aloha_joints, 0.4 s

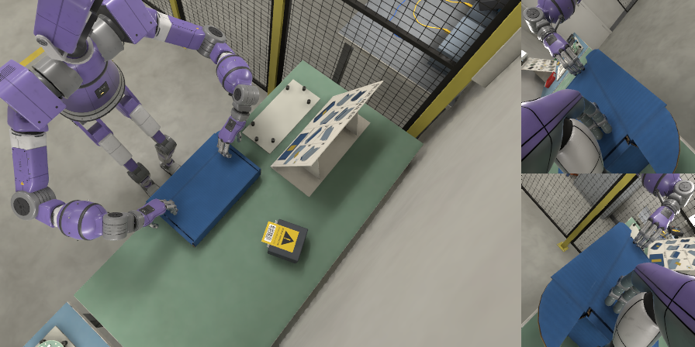R joints 48 47 -29 99 85 -75 -72, 468 -193 83, 23 4 -97, -5 100 3, 57, tips 15 12 125, 21 85 125, 4 83 126, -12 83 122. L joints 52 44 -32 96 85 -76 -74, 479 172 84, 23 -6 -97, 10 99 -4, 57, tips 15 -11 124, 21 -83 125, 4 -83 125, -13 -83 122. Torso joints 473. Base. Camera 901 -226 1349, -20 28 -94, 78 62 2
[0.911, 0.760, -0.552, 1.675, 1.476, -1.322, -1.288, 0.59, 0.015, -0.011, 0.124, 0.021, -0.083, 0.125, 0.004, -0.083, 0.125, -0.013, -0.083, 0.122, 0.845, 0.816, -0.498, 1.727, 1.476, -1.303, -1.261, 0.60, 0.015, 0.012, 0.125, 0.021, 0.085, 0.125, 0.004, 0.083, 0.126, -0.012, 0.083, 0.122, 0.473, 0.000, 0.000, 0.000]

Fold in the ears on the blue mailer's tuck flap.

[0.881, 0.858, -0.602, 1.881, 1.402, -1.335, -1.139, 0.62, 0.015, -0.010, 0.124, 0.021, -0.084, 0.125, 0.004, -0.084, 0.125, -0.013, -0.085, 0.122, 0.805, 0.903, -0.537, 1.940, 1.375, -1.331, -1.091, 0.64, 0.015, 0.010, 0.124, 0.021, 0.087, 0.125, 0.004, 0.084, 0.126, -0.012, 0.085, 0.122, 0.472, 0.000, 0.000, 0.000]
